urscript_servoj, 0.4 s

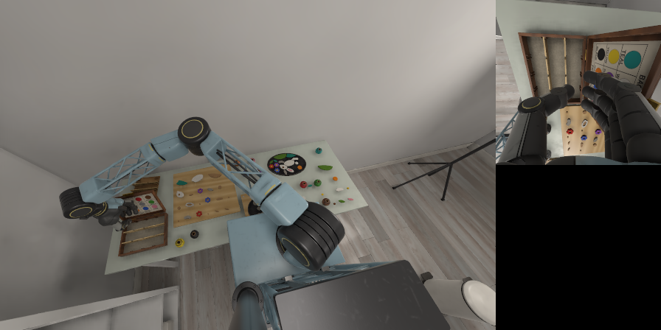R joints -30 86 80 85 -91 82 114, 350 722 164, 10 1 -99, 99 2 10, 13, tips 0 -19 176, 30 17 178, 0 17 178, -30 17 178. Torso joints 710. Base. Head -12 57. Camera 8 189 988, 53 -11 -84, -20 -98 0
servoj([-0.5279, 1.5040, 1.3895, 1.4790, -1.5819, 1.4311, 1.9905])
rq_move(233)
set_thumb([0.000, -0.019, 0.176])
set_index([0.030, 0.017, 0.178])
set_middle([0.000, 0.017, 0.178])
set_ring([-0.030, 0.017, 0.178])
set_torso([0.710])
set_base([0.000, 0.000, 0.0000])
set_head([-0.2044, 0.9982])

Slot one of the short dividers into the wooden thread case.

servoj([-0.5219, 1.4357, 1.4578, 1.3351, -1.4880, 1.5079, 1.8739])
set_thumb([0.000, -0.019, 0.175])
set_index([0.030, 0.018, 0.177])
set_middle([0.000, 0.018, 0.178])
set_ring([-0.030, 0.018, 0.177])
set_torso([0.708])
set_base([0.000, 0.000, -0.0003])
